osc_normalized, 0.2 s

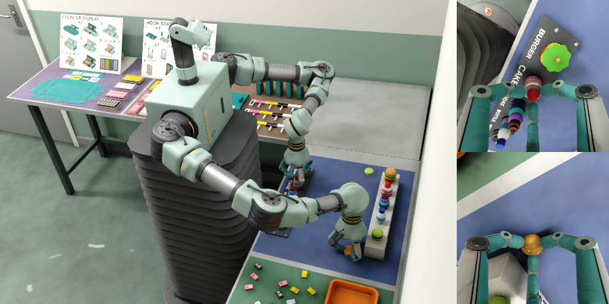R 580 -134 9, 0 0 -100, -57 82 0, 28, tips 0 -24 133, 19 10 133, -18 11 133. L 340 115 46, 0 0 -100, 50 86 0, 26, tips 0 22 132, 17 -11 132, -19 -11 132. Base. Camera 732 -1162 1262, -36 70 -62, 92 37 -11

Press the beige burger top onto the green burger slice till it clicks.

[-0.052, 0.058, 0.138, 0.000, 0.000, 0.000, 0.80, 0.000, -0.007, 0.007, 0.006, 0.006, 0.006, -0.006, -0.001, 0.007, 0.038, 0.026, 0.108, 0.000, 0.000, 0.000, 0.40, 0.000, 0.005, 0.006, 0.007, 0.001, 0.000, 0.007, 0.002, 0.000, 0.000, 0.000, 0.000]
